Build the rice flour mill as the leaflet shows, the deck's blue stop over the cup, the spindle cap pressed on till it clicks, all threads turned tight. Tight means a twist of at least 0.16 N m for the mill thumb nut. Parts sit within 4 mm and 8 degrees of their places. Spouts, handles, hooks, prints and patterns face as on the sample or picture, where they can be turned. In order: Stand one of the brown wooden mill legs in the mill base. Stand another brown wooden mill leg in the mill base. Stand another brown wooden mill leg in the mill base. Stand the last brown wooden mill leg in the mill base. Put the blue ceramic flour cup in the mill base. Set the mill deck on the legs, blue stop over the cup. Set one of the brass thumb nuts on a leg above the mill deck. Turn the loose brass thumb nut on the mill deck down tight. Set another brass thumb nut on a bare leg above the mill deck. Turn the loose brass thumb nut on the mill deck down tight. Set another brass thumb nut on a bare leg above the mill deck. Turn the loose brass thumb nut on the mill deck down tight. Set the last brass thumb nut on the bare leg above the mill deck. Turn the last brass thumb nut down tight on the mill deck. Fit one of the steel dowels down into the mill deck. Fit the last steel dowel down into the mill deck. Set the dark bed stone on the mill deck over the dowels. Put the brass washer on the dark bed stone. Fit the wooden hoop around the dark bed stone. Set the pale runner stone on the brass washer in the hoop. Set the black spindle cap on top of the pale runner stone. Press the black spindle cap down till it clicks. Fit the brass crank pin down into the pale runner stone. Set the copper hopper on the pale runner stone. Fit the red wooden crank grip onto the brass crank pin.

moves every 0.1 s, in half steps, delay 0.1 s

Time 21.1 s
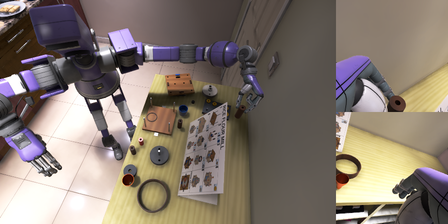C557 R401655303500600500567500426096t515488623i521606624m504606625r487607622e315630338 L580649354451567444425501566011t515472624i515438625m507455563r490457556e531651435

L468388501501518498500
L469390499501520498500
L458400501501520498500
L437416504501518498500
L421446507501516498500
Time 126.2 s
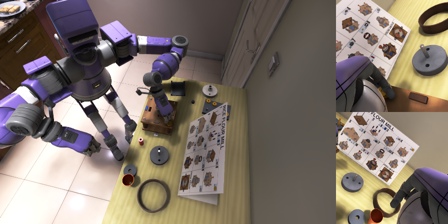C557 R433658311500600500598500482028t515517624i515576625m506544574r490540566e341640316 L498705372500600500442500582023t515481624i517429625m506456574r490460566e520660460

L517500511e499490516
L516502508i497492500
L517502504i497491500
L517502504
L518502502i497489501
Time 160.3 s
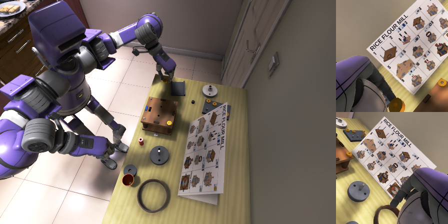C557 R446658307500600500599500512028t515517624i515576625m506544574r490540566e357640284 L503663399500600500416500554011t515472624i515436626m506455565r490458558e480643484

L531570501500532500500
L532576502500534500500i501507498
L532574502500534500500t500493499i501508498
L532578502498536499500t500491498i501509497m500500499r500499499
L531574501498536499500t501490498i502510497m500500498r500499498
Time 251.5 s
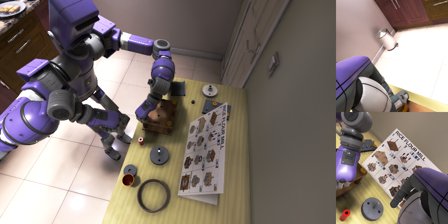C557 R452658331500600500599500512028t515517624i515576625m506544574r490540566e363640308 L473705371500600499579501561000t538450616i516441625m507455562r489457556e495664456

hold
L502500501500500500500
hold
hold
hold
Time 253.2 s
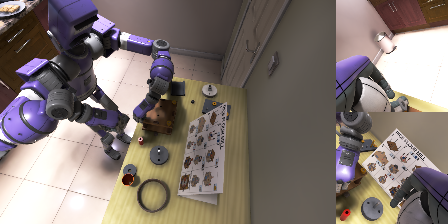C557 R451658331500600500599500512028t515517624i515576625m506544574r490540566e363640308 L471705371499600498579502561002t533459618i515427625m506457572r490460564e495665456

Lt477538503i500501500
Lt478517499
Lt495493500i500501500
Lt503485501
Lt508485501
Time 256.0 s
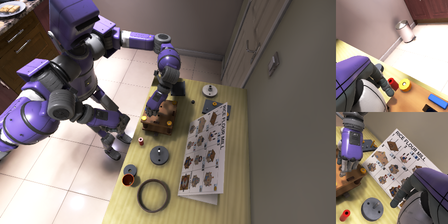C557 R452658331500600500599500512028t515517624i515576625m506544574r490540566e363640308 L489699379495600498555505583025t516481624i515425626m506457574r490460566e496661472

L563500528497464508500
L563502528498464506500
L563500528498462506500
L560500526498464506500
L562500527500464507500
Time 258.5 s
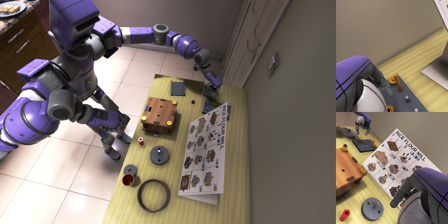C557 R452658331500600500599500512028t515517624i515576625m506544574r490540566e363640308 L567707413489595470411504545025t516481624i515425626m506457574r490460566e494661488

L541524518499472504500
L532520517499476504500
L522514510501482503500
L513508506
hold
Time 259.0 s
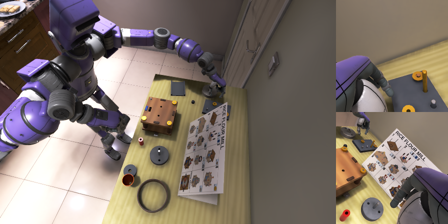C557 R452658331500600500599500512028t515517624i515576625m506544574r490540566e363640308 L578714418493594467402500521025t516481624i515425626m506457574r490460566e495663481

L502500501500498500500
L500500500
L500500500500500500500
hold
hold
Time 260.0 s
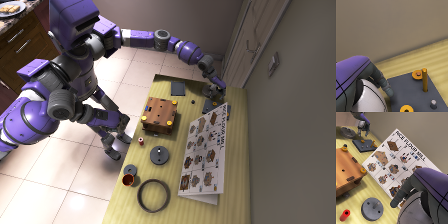C557 R452658331500600500599500512028t515517624i515576625m506544574r490540566e363640308 L578719415493594467402500520025t516481624i515425626m506457574r490460566e495665478

L499540487e499512480
L499532490
L499520494
L498512496
hold
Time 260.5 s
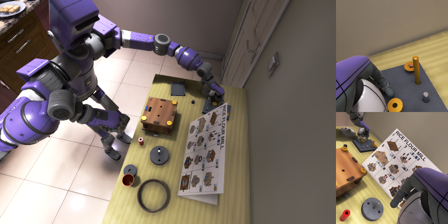C557 R452658331500600500599500512028t515517624i515576625m506544574r490540566e363639308 L577726412493594467402500520025t516481624i515425625m506457574r490460566e495668475

Lt499500500
hold
Li500501500
Lt500495500i500505500
hold
Lt499500500i500506500
Li500506500
Li500507499
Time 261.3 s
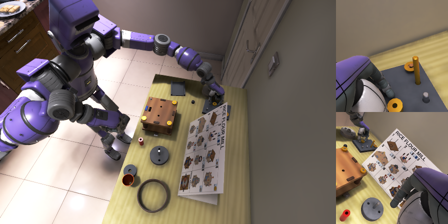C557 R452658331500600500599500512028t515517624i515576625m506544574r490540566e363639308 L577725412493594467402500520021t515479624i515429626m506457574r490460566e495668474

Lt500502500i500508499
Li500506499
Li500504500
Li500504500
Li500504500
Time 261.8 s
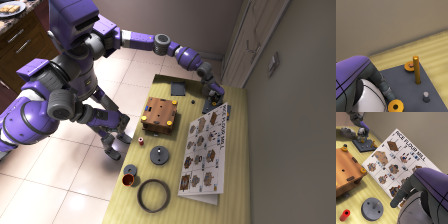C557 R452658331500600500599500512028t515517624i515576625m506544574r490540566e363639308 L577726412493594467402500520017t515479624i515437625m506457574r490460566e495668474

Li501505500
Li501505500
Li501505500
Li500505500
L500502500t500496500i500503499
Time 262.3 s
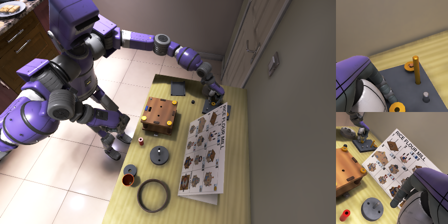C557 R452658331500600500599500512028t515517624i515576625m506544574r490540566e363639308 L577726412493594467402500520016t515481624i516443626m506457574r490460566e495668474

Lt501490499i501506497m500500498r500500498
Lt501486498i502509496m500500497r500500497
Lt500490498i501507497m500500497r500500497
Lt500489498i501508497m500500497r500500497
Lt500488498i501509497m500500497r500500497
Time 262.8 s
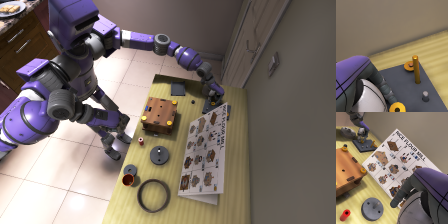C557 R452658331500600500599500512028t515517624i515576625m506544574r490540566e363639308 L577726412493594467402500520014t515479624i516445625m506457571r490459563e495668474

Lt501486498i502510497m500500497r500500497
hold
Li502510496m500500497r500499497
L501494498
L500480500m500500497r500499498
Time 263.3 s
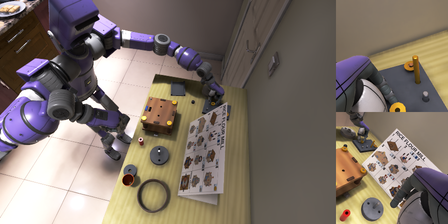C557 R452658331500600500599500512028t515517624i515576625m506544574r490540566e363639308 L577725412493594467402500520013t515479625i517445625m506456566r490459558e495668475

L493462500498506499500t501489498i501509497m500500497r500499498
L482448498498516499500t500494499i500505498m500499498
L466438497500528500500t500495499i500504498r500499500
L450432493500536500500m500500501r500500502
L440430493500538500500i501506498
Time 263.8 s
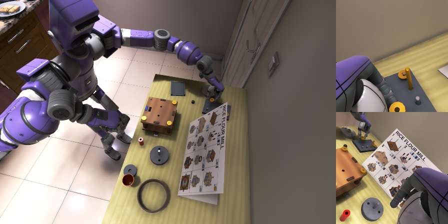C557 R452658331500600500599500512028t515517624i515576625m506544574r490540566e363639308 L570712412488594469407500537014t515479624i516444625m506456564r490457557e495663483

L435428493499538502500t500493499i501507498
L432432493499540502500t500491498i501508497m500499499r500500499e493474536
L428434493500542500500t501490498i502509497e492476533
L421452493500540500500t501489498i502510497e494484530
L413476490501538503500t501488498i502512496m500500499r500499499e490494529
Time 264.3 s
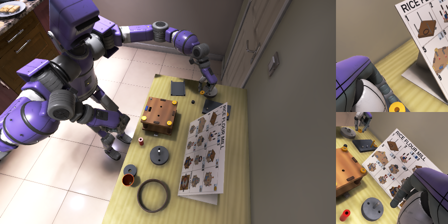C557 R452658331500600500599500512028t515517624i515576625m506544574r490540566e363640308 L551695410478594475426501567014t515478624i517444625m506455564r490458557e493657493

L407494488501540503500e488504528
L407498488499540502500t501486497i501513495e491502525
L404504489499540502500
L404498489500540500500
L402500488502540501500
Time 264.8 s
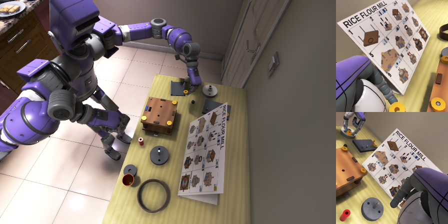C557 R452658331500600500599500512028t515517624i515576625m506544574r490540566e363640308 L526694408471594484455501589013t515478624i516444625m506455563r490457556e490658499

L406500490501538503500
L406502490501540503500
L405500487499540502500
L405500487499538502500
L404502489500538500500e503498492
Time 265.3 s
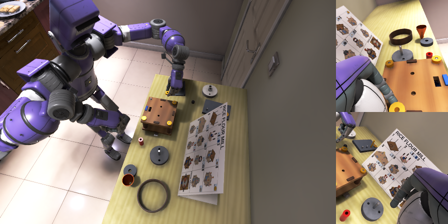C557 R452658331500600500599500512028t515517624i515576625m506544574r490540566e363640308 L500694405467594496489501599013t515478624i516444625m506455563r490457556e490660500

L413504490502536501500
L429508491502530501500
L448518494501522503500t501488498i502511497
L473522497499512502500t501493499i501507498
L489520498t501494499i501506498m500500501r500501501
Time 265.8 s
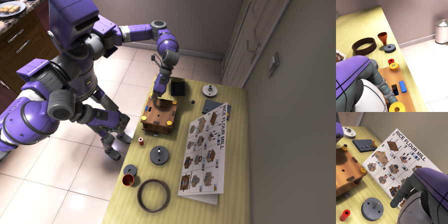C557 R452658331500600500599500512028t515517624i515576625m506544574r490540566e363639308 L484698404467594504512500599013t515478624i516444626m506455563r490457556e491661498

Li501507498m500500502r500501502
L500502500500500500500
Lm500501502
hold
L499502502
L496506502
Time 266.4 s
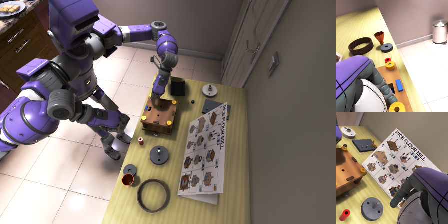C557 R452658331500600500599500512028t515517624i515576625m506544574r490540566e363639308 L483699404467594504513500599013t516478624i516443626m506456566r490458558e491662497

L493508503501500503500
L493508503
L493510503501500503500
L494510501501500503500
L497512501
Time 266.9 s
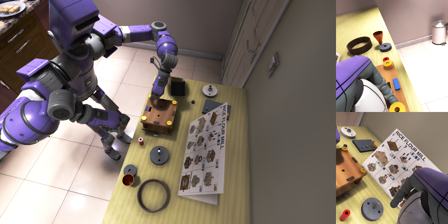C557 R452658331500600500599500512028t515517624i515576625m506544574r490540566e363639308 L482701404465593505513500599013t516478624i516443626m506456566r490458558e490663498

L500512500
L500512500
L500512500t500493499i501508497
L500512500t500494499
L500510500r500500501
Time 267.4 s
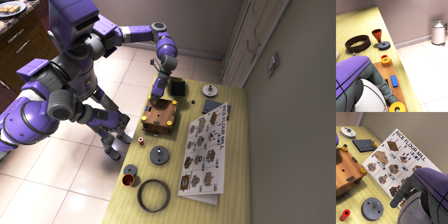C557 R452658331500600500599500512028t515517624i515576625m506544574r490540566e363639308 L481704404464593504513500599013t516478624i516443626m506456566r490458558e490664498

L500498500
L501498503t499492499
Lm500499499r500500499
hold
Lt500493499i502509497
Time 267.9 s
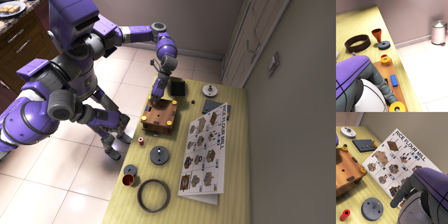C557 R452658331500600500599500512028t515517624i515576625m506544574r490540566e363639308 L481704404464593504513500599013t515477624i516443626m506455565r490458558e490664498

hold
Lt500495499i501507498
Lt500498500i500502500
Lt500501500i499500500
Li500499500
Lt500502500i500499499
Lt500503500i500498499
Lt500505500i499493500m500500502r500500501
Lt500508500i499483500m500502504r500501504
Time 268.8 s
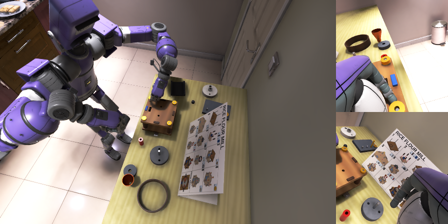C557 R452658331500600500599500512028t515517624i515576625m506544574r490540566e363639308 L481704404464593505513500599019t515481625i516439626m506455566r490458558e490664498

Lt500505500i499486500m500500503r500502506
Lt500501500i500493500m500500502r500501505
Lt500497500i500499500m500500505r500501504
Lt500495500
Lm500500504
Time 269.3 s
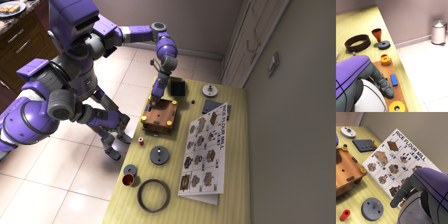C557 R452658331500600500599500512028t515517624i515576625m506544574r490540566e363639308 L481704404464593505513500599027t515483625i515426626m506456572r490460565e490664498

hold
hold
L498500503498500492500
L497500508498500484500
L495500511497500479500
L496500514494500472500
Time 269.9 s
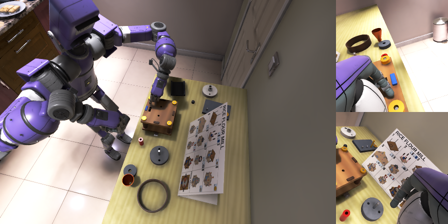C557 R452658331500600500599500512028t515517624i515576625m506544574r490540566e363639308 L481705405471596504513500599025t515481625i515426626m507456574r490460566e489663501

L494500516495500468500
L494502516497500469500
L495502511498500474500
L496500509499500480500
L488500514499500490500
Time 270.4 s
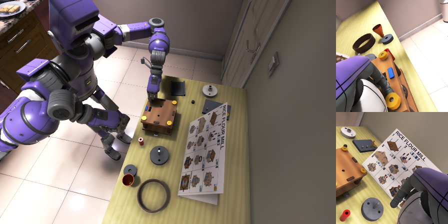C557 R452658331500600500599500512028t515517624i515576625m506544574r490540566e363639308 L481705409495600500513500599026t515481625i515425626m507456574r490460566e487661506

L481500518
L482500524i501505499
L489502527500500500500i501507499
L502502526i501508499
L513500523i500508499
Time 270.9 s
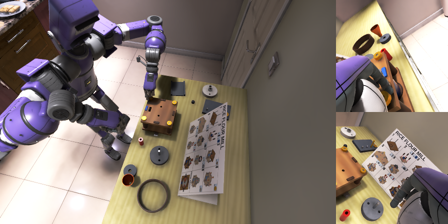C557 R452658331500600500599500512028t515517624i515576625m506544574r490540566e363639308 L477705414500600500513500599027t515481625i516423625m506456574r490460566e483660512

L522500517
L530500508i499504499
L533500498i498501500
L529502488i498497501
L521502480i498495501
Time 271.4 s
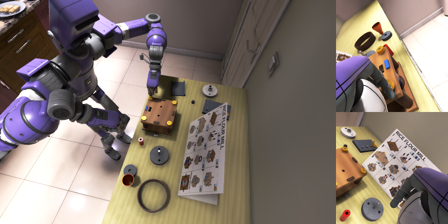C557 R452658331500600500599500512028t515517624i515576625m506544574r490540566e363639308 L483705416500600500513500599021t515481625i516433624m507456574r490460566e482660513

L511502476i499493501
L499502476i499492501e514500478
L487500477i499491501e513496480
L479500481
L469500489i500494501
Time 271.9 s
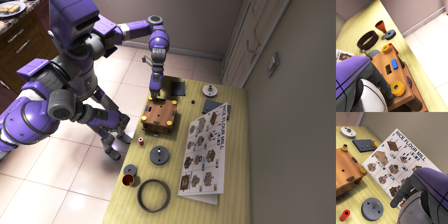C557 R452658331500600500599500512028t515517624i515576625m506544574r490540566e363639308 L484705411500600500512500599025t515481625i514425625m507456574r490460566e486660508

L468500501i501499500
L471500512i502502500
L479502520i502505500
L489502524i502507500
L501500524i501509499
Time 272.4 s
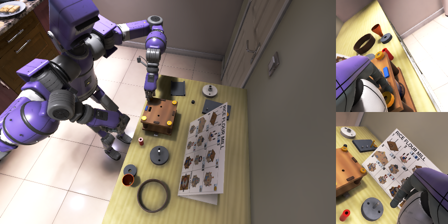C557 R452658331500600500599500512028t515517624i515576625m506544574r490540566e363639308 L478705413500600500513500599029t515481625i515418626m507456574r490460566e484660511

L512500522i500509499
L522500517i499508499
L532500509i499506499
L534500499i498502500
L529502488i498498500
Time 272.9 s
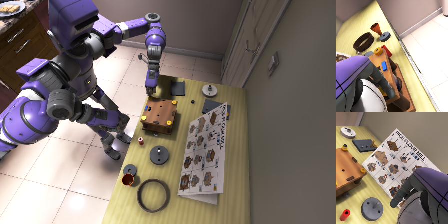C557 R452658331500600500599500512028t515517624i515576625m506544574r490540566e363639308 L482705417500600500513500599022t515481625i516432624m507456574r490460566e482659514

L521502480i498496501
L511500476i499494501
L499500476i499492501
L488500475i500492501
L479500481i500492501
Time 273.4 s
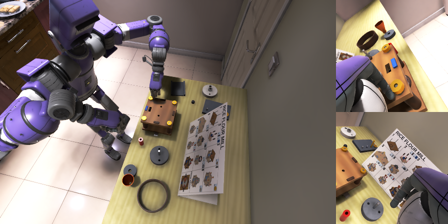C557 R452658331500600500599500512028t515517624i515576625m506544574r490540566e363639308 L485705413500600500513500599023t515481625i514430625m507456574r490460566e485660510

L471500490
L467500502
L471500512
L479500520i502505500
L489502524i502507499
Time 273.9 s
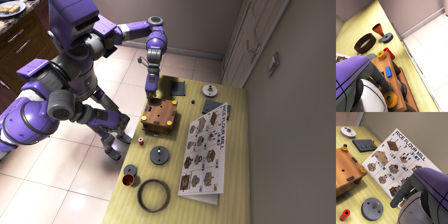C557 R452658331500600500599500512028t515517624i515576625m506544574r490540566e363639308 L479705411500600500513500599028t515481625i514418626m507456574r490460566e485660510

L501502524i502509499
L511500524i500509499
L522500517i499508499
L528500512
L523500506
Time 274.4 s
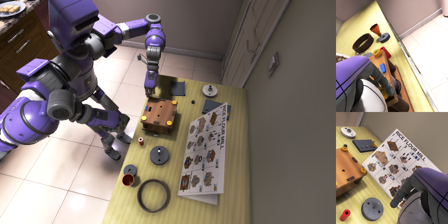C557 R452658331500600500599500512028t515517624i515576625m506544574r490540566e363639308 L480705417500600500513500599023t515481625i517430625m507456574r490460566e482660514

Li498498500
Li498497501
Li498496501
Li499495501
Li499495501
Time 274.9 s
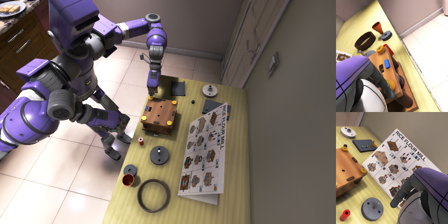C557 R452658331500600500599500512028t515517624i515576625m506544574r490540566e363639308 L482705417500600500513500599023t515481625i515430625m507456574r490460566e481659515

Li499494501
Li499493501
L502502497i499493500
L506502494i499492500
L508502491
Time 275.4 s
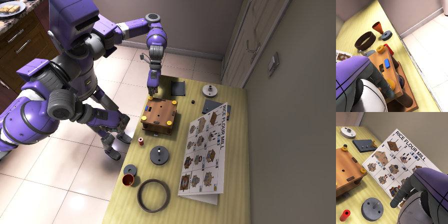C557 R452658331500600500599500512028t515517624i515576625m506544574r490540566e363639308 L482705417500600500513500599023t515481625i515430625m507456574r490460566e482660514

L510502492i499490501
L509500489
L506500487i500489501e509496487
L504502486i500489500
L503502485
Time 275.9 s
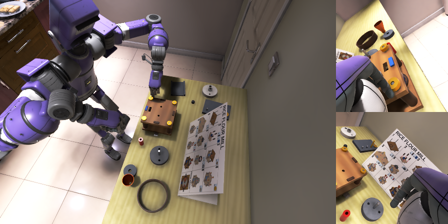C557 R452658331500600500599500512028t515517624i515576625m506544574r490540566e363639308 L485705416500600500512500599023t515481625i515428625m507456574r490460566e483659513

L498502484i500490500
L497500486
L496500488i501497500
L493500488i501500500
L491500492i501502500
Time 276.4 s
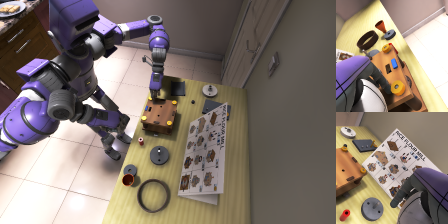C557 R452658331500600500599500512028t515517624i515576625m506544574r490540566e363639308 L485705412500600500513500599029t515481625i514418625m507456574r490460566e485660510

L489500491i501503501
L490500493i501505501
L488500497i500506500
L487500498i500506500
L486500500i501506499
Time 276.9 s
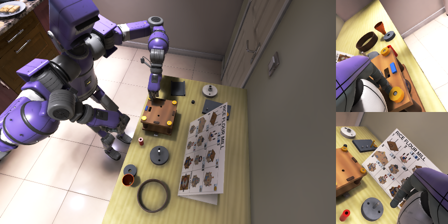C557 R452658331500600500599500512028t515517624i515576625m506544574r490540566e363639308 L483705410500600500513500599028t515481625i514421626m507456574r490460566e486660508

L486500503i502507499
L487500506i502508499
L487500506i502510499
L487500508
L491500511i501511499
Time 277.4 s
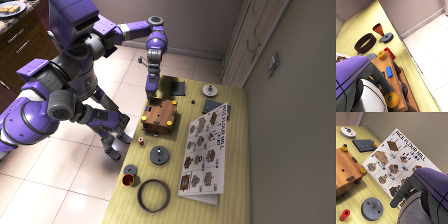C557 R452658331500600500599500512028t515517624i515576625m506544574r490540566e363639308 L480705410500600500513500599027t515481625i515421626m507456574r490460566e486660508

L494500513i501511499
L496502514i500512499
L498502513i500511498
L503500514i500510498
L506500516
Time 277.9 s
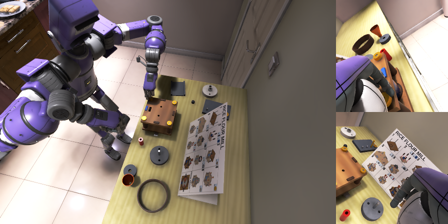C557 R452658331500600500599500512028t515517624i515576625m506544574r490540566e363639308 L477705412500600500513500599025t515481625i516426626m507456574r490460566e484660510

L507500514i499505499
L509500511i499501500
L509498508i499495501
L510498507i500493501
L511500505i499492501
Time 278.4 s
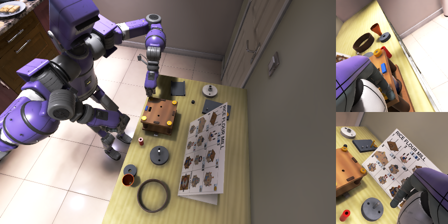C557 R452658331500600500599500512028t515517624i515576625m506544574r490540566e363639308 L479705416500600500513500599021t515481625i516433624m507456574r490460566e482659514

L513500502i499493501
L516500501i498493501
L519500501i498492501
L519500496i497492501
L520502492
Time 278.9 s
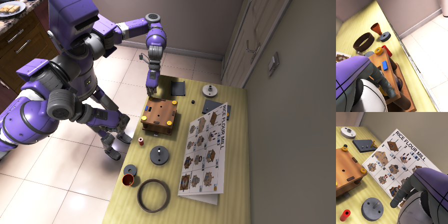C557 R452658331500600500599500512028t515517624i515576625m506544574r490540566e363639308 L481705417499600500514500599023t515481625i517429625m507456574r490460566e482659514

L521502490i496490500
L514502490i497489500
L508502488i497488500
L507502486i497487501
L504502486
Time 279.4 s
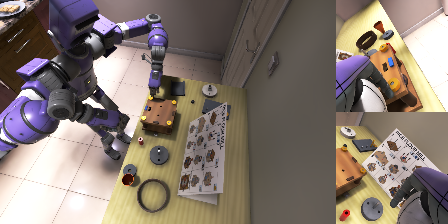C557 R452658331500600500599500512028t515517624i515576625m506544574r490540566e363639308 L485705416500600500513501599024t515481625i514428625m507456574r490460566e483660513

L500502486i499489501
L496502485i499490500
L496502488i501497500
L495500489i501501500
L494500491i502505500
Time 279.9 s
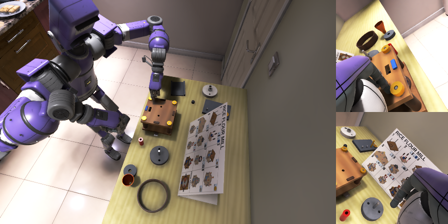C557 R452658331500600500599500512028t515517624i515576625m506544574r490540566e363639308 L485705412500600500513500599030t515481625i513416626m507456574r490460566e485661509

L491500492i501508500
L490500493i501507500e503496495
L488500497i501507499e502492497
L487500498i502506499
L486500500i502507499
